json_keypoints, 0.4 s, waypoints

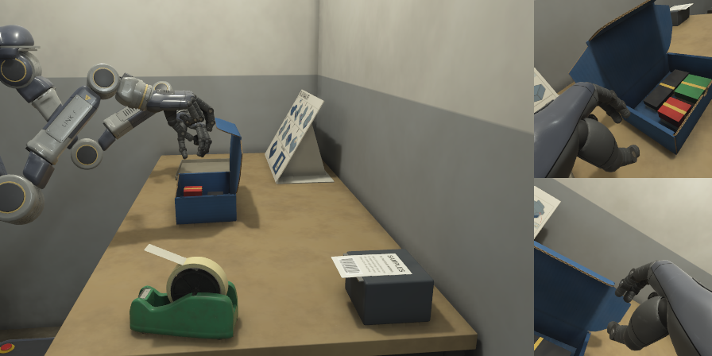R 604 -109 235, 47 20 -86, 87 2 49, 36, tips 15 21 124, 24 72 125, 7 72 125, -10 40 66, -21 39 60. L 567 171 118, 1 -39 -92, -87 44 -20, 40, tips 15 -19 125, 23 -74 126, 6 -74 125, -10 -40 66, -22 -39 59. Base. Camera 671 -1208 422, 8 96 -27, 100 -9 -1
{"right": {"points": [547.2, -133.5, 338.3, 579.6, -110.1, 221.7, 628.3, -108.7, 248.9], "thumb": [15.0, 21.3, 123.9], "index": [24.0, 72.1, 125.2], "middle": [6.6, 72.1, 125.2], "ring": [-9.9, 40.2, 65.8], "little": [-21.1, 38.8, 59.6]}, "left": {"points": [566.1, 218.4, 228.9, 541.2, 184.6, 112.6, 593.4, 158.1, 124.4], "thumb": [14.9, -19.5, 124.6], "index": [23.4, -74.4, 125.6], "middle": [6.5, -74.1, 125.2], "ring": [-9.5, -40.2, 65.9], "little": [-21.5, -39.3, 59.3]}, "base": [0.0, 0.0, 0.000]}

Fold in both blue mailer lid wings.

{"right": {"points": [592.3, -222.7, 309.5, 593.2, -158.0, 204.8, 646.2, -156.6, 220.7], "thumb": [15.0, 21.2, 123.9], "index": [24.0, 72.0, 125.2], "middle": [6.5, 72.3, 125.3], "ring": [-9.9, 40.2, 65.4], "little": [-20.7, 38.9, 59.8]}, "left": {"points": [615.7, 268.8, 240.0, 575.2, 204.9, 142.2, 633.3, 193.0, 144.0], "thumb": [14.9, -19.2, 124.8], "index": [23.5, -75.1, 125.6], "middle": [6.4, -73.8, 125.5], "ring": [-9.5, -40.2, 66.1], "little": [-21.4, -39.4, 59.1]}, "base": [-0.1, -0.1, 0.000]}
